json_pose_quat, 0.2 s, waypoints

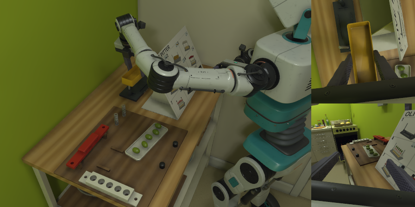R 275 145 157, -16 97 -16, 97 13 -21, 128. L 492 425 200, 12 -24 -96, -89 -46 0, 55. Base. Camera -406 949 885, 63 -44 -64, -56 -83 2
{"right": {"position": [0.275, 0.145, 0.157], "rotation": [0.537, -0.550, -0.526, -0.363], "gripper": 0.128}, "left": {"position": [0.492, 0.425, 0.200], "rotation": [0.071, 0.848, -0.513, 0.116], "gripper": 0.055}, "base": [0.000, 0.000, 0.000]}

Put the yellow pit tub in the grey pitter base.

{"right": {"position": [0.275, 0.146, 0.157], "rotation": [0.534, -0.551, -0.530, -0.361]}, "left": {"position": [0.505, 0.412, 0.202], "rotation": [0.071, 0.847, -0.514, 0.120], "gripper": 0.051}}
